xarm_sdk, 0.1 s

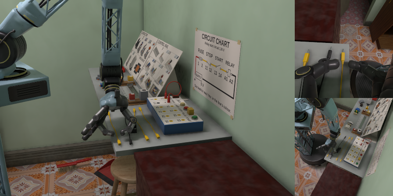R 346 -310 28, -30 -61 -74, -91 41 3, 20, tips 0 -23 158, 30 125 157, 0 20 160, -30 122 159. Camera -226 -1225 565, 58 74 -34, 79 -62 0
arm.set_servo_cartesian([346.1, -310.1, 28.4, 177.8, -42.5, -112.9])
arm.set_gripper_position(112)
arm.move_thumb(0.0, -23.0, 158.1)
arm.move_index(30.3, 125.0, 156.6)
arm.move_middle(0.0, 20.4, 159.9)
arm.move_ring(-30.3, 122.3, 159.2)

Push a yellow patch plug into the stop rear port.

arm.set_servo_cartesian([346.2, -310.2, 26.3, 178.5, -42.6, -113.3])
arm.move_thumb(0.0, -23.3, 157.8)
arm.move_index(30.3, 124.1, 156.9)
arm.move_middle(0.0, 20.5, 160.6)
arm.move_ring(-30.3, 124.9, 156.6)
